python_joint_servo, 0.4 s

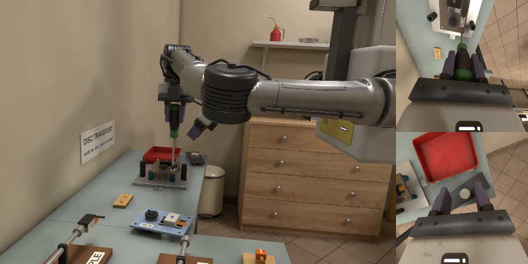R joints 71 65 -79 128 -135 82 78, 492 -310 108, 56 -14 -82, -23 -97 0, 50. L joints 89 8 -76 80 86 -103 158, 544 -35 211, 0 -1 -100, -100 6 0, 29. Torso joints 254. Base. Camera 461 836 350, 1 -98 -20, -100 -3 5
right.servo_j([1.236, 1.132, -1.381, 2.237, -2.354, 1.431, 1.369])
right.gripper.move(0.050)
left.servo_j([1.550, 0.143, -1.331, 1.404, 1.510, -1.795, 2.761])
left.gripper.move(0.029)
torso.move(0.254)
base.move(0.000, 0.000, 0.000)

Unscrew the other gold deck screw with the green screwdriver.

right.servo_j([1.233, 1.132, -1.382, 2.235, -2.357, 1.429, 1.370])
left.servo_j([1.588, 0.149, -1.387, 1.395, 1.559, -1.755, 1.814])
left.gripper.move(0.000)
torso.move(0.256)
